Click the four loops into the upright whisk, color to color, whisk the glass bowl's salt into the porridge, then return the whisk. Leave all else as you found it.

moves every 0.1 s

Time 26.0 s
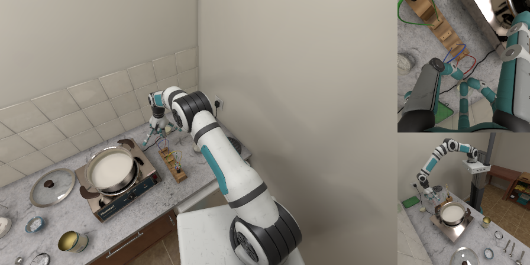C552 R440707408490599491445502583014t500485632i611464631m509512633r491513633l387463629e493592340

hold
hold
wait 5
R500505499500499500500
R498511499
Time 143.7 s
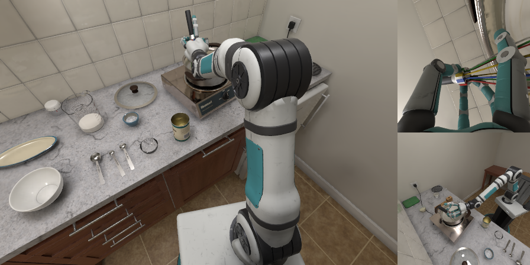C552 R490596459483504599405525483030t500478645i589470645m514519646r486520646l411471645e525543312

Rt497522487
Rt498522487
Rt498522487r526471471
Rt498522487
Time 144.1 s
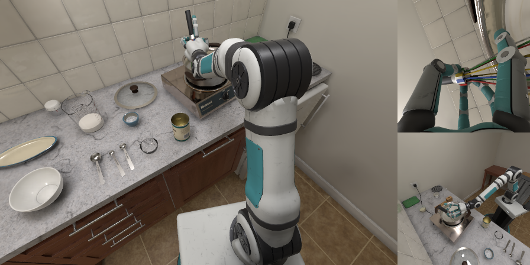C552 R490596459483504599405525483030t500478645i589470645m514519646r486520646l411471645e525543312

Rt498522487
Rt498522487
Rt498522487
Rt498522487
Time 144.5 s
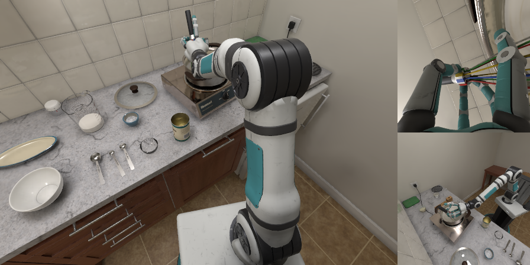C552 R490596459483504599405525483030t500478645i589470645m513519646r486519646l411471645e525543312

Rt498522487
Rt498522487
Rt498522487
Rt498522487
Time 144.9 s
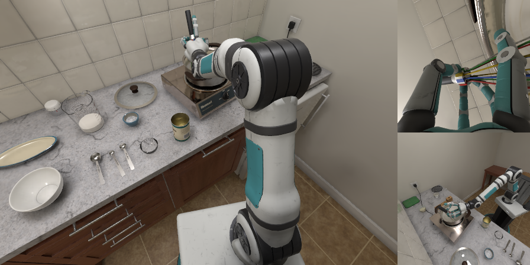C552 R490596459483504599405525483030t500478645i589470645m513519646r486519646l411471645e525543312

Rt498522487
Rt498522487m482489489
Rt498522487
Rt498522487
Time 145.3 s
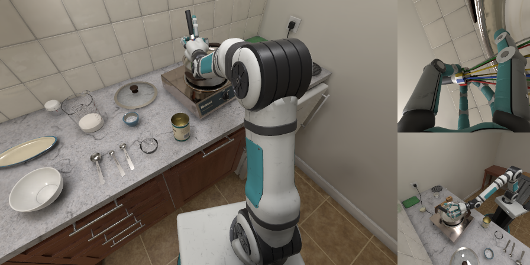C552 R490596459483504599405525483030t500478645i589470645m513519646r486519646l411471645e525543312

Rt498522487
Rt498522487
Rt498522487
Rt498522487
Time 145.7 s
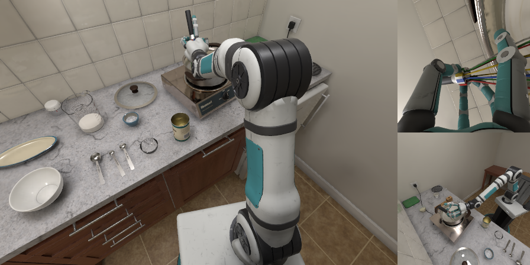C552 R490596459483504599405525483030t500478645i589470645m513519646r486519646l411471645e525543312

R502498497t498522487
R508498484t498522487
R516498469t498522487
R528497470t498522487
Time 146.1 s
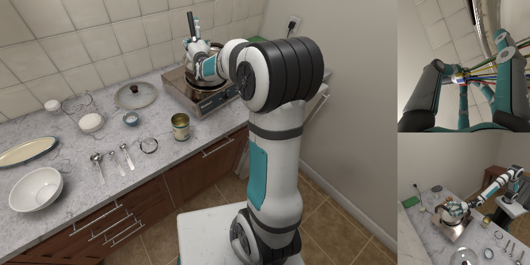C552 R493596452483504599405525483030t500478645i589470645m513519646r486519646l411471645e527540306

R537498482t498522487
R541500502t498522487m483489490r526472472
R537500519t498522487
R524500532t498522487
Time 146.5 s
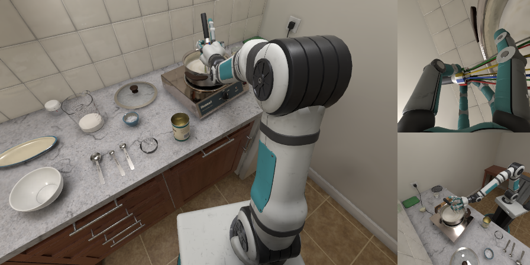C552 R508596453483504598405525483030t500478645i589470645m513519646r486519646l411471645e532539306

R510498538t498522487r526471471
R491498536t498522487
R475498528t498522487
R463498513t498522487
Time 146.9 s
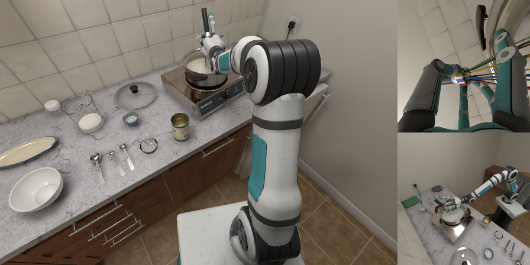C552 R506596468483504598405525483030t500478645i589470645m513519646r485519646l411471645e530545317

R459498497t498522487
R465498480t498522487
R476498467t498522487
R495498460t498522487
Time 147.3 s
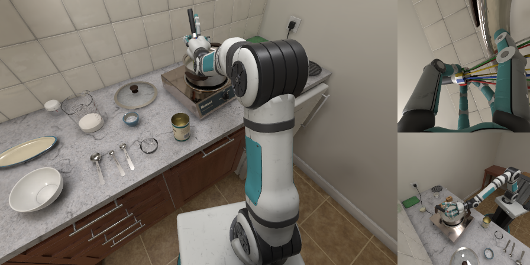C552 R491596461484504599405525483030t500478645i589470645m513519646r485519646l411471645e525544313

R512498460t498522487
R527499470t498522487
R538499484t498522487
R541499502t498522488m482489490
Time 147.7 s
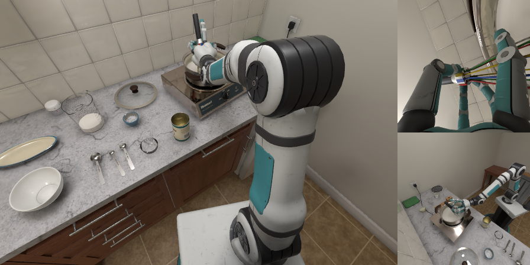C552 R500596449483504599405525483030t500478645i589470645m513519646r485519646l411471645e530538303

R538499518t498522487
R525500531t498522487
R510499538t498522487
R491499536t498522487
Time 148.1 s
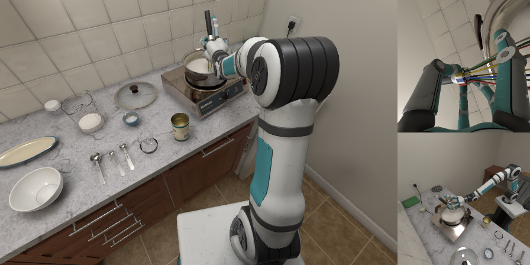C552 R511596461483504598405525483030t500478645i589470645m513519646r485519646l411471645e532542312

R475498529t498522487
R463498513t498522487r527471470
R459498497t498522487
R465497479t498522487r527471471
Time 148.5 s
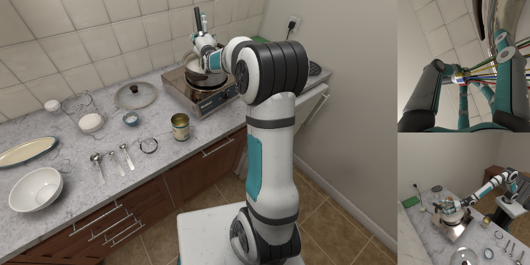C552 R497596468483504599405525483030t500478645i589470645m513519646r485519646l411471645e527546317

R476498467t498522487
R494498461t498522487
R511498461t498522487
R527499470t498522487
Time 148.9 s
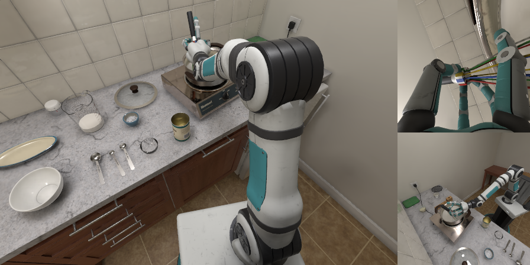C552 R493596453484504599405525483030t500478645i589470645m513519646r485519646l411471645e527540307

R538499483t498522487
R542499502t498522487
R538499518t498522487
R525500531t498522487
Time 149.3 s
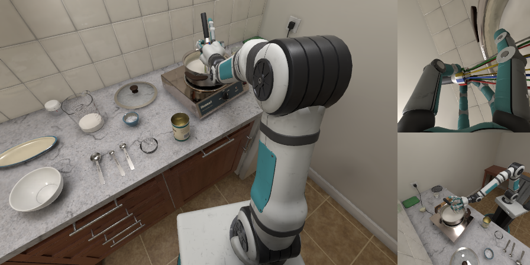C552 R508596453483504598405525483030t500478645i589470645m513519646r485519646l411471645e532539306

R510499538t498522487
R491499536t498522487
R475498529t498522487
R463498513t498522487
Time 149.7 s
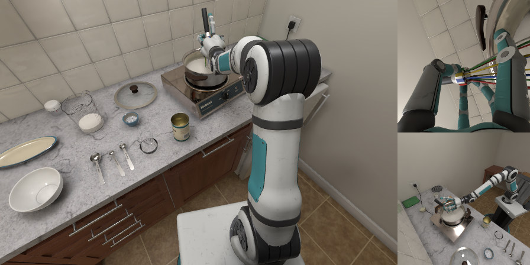C552 R506596468483504598405525483030t500478645i589470645m513519646r485519646l411471645e530545317

R459498497t498522487
R465497479t498522487
R476498467t498522487
R494498460t498522487
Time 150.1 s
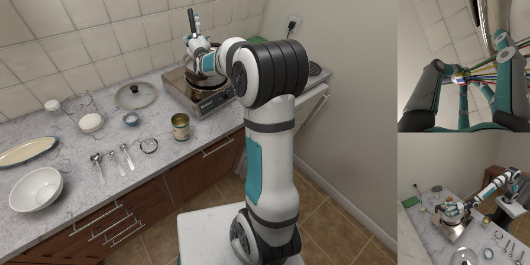C552 R492596463484504599405525483030t500478645i589470645m513519646r485519646l411471645e525544313

R511499461t498522487m483490490
R528499470t498522487
R538499483t498522487
R541499502t498522487
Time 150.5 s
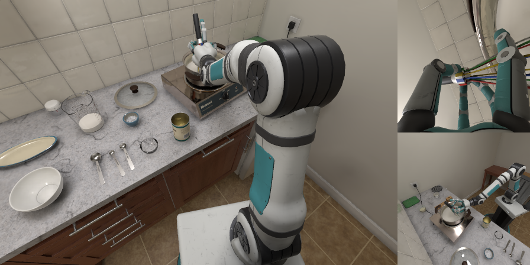C552 R500596449483504599405525483030t500478645i589470645m513519646r485519646l411471645e530538303

R538499516t498523487
R524500515t498523487
Rt498523486r526471471
R502497498t498523486
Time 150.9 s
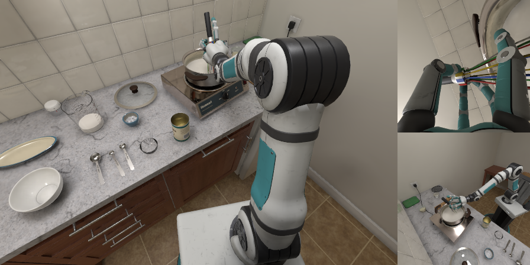C552 R510596454483504598405525483030t500478645i589470645m513519646r485519646l411471645e532539306

Rt498523486
Rt498522486
Rt498522486
Rt498522486
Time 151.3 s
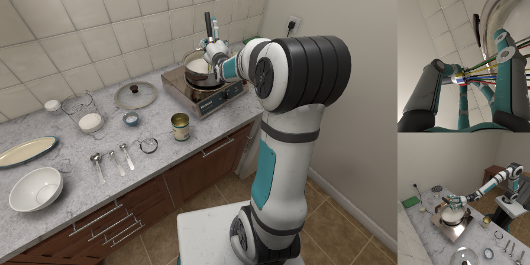C552 R510596453483504599405525483030t500478645i589470645m513519646r485519646l411471645e532539306

Rt498522487r526472472
Rt498522487
R501499499t498522487
Rt498522487r526471471
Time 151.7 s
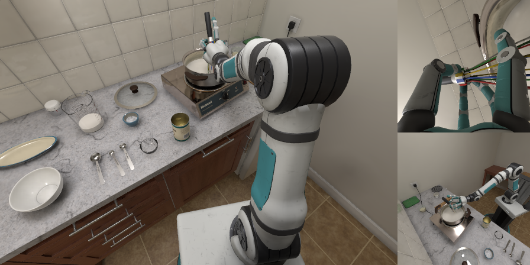C552 R510596453483504599405525483030t500478645i589470645m513519646r485519646l411471645e532539306

Rt498522487
Rt498522487
Rt498522487r526472472
Rt498522487
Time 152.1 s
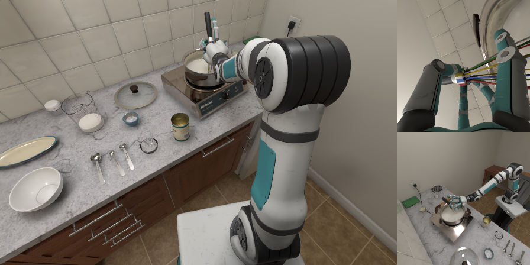C552 R510596453483504599405525483030t500478645i589470645m513519646r485519646l411471645e532539306

R502498509t498522487
R502498527t498522487r526471471
R495500536t498522487
R481500533t498522487
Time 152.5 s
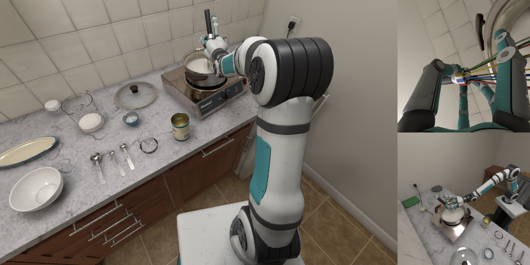C552 R510596463483504599405525483030t500478645i589470645m513519646r485519646l411471645e531543313

R468498520t498522487r526472472
R461497504t498522487
R463497486t498522487
R471498471t498522487r526471471
